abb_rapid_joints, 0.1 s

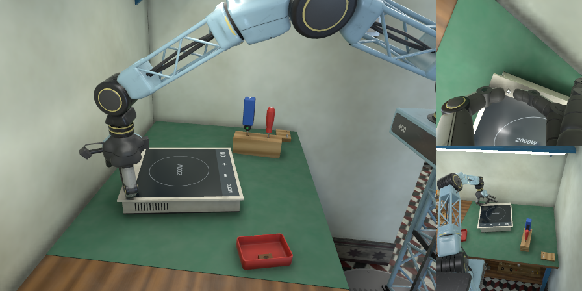R joints -16 66 -25 62 22 55 57, 933 41 79, 3 -8 -100, 44 -89 9, 14, tips 0 -20 158, 30 124 157, 0 17 160, -30 122 160. Torso joints 563. Base. Camera 685 741 557, 0 -90 -43, -100 -2 4
MoveAbsJ [-16.2,65.8,-24.8,62.0,21.7,54.8,56.6], vmax, fine, tool0;
g_MoveTo 13.8;
Set_thumb [0.0,-19.7,157.8];
Set_index [30.3,124.4,157.3];
Set_middle [0.0,17.4,160.5];
Set_ring [-30.3,121.6,159.8];
Set_torso [562.6];
Set_base [0.0,0.0,0.0];

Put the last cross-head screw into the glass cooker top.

MoveAbsJ [-16.2,64.5,-24.9,62.6,21.3,55.5,56.2], vmax, fine, tool0;
g_MoveTo 14.1;
Set_thumb [0.0,-19.8,157.5];
Set_index [30.3,123.9,157.6];
Set_middle [0.0,17.1,160.4];
Set_ring [-30.3,125.3,156.7];
